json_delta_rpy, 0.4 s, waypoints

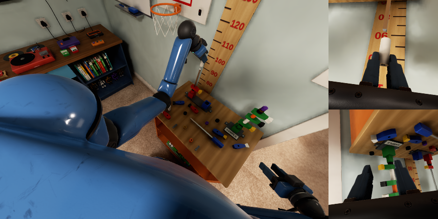R 353 -365 878, 71 29 -64, -38 93 0, 42. L 713 109 1057, 54 -38 -75, 58 82 0, 18. Base. Camera 91 32 1443, 47 25 -85, 47 -88 0

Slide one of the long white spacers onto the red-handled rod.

{"right": {"position": {"x": 0.4, "y": 0.3, "z": 0.0}}, "left": {"position": {"x": -7.2, "y": -1.5, "z": -111.6}, "rotation": {"roll": 0.4, "pitch": 0.1, "yaw": -0.1}, "grip": 0.00}}
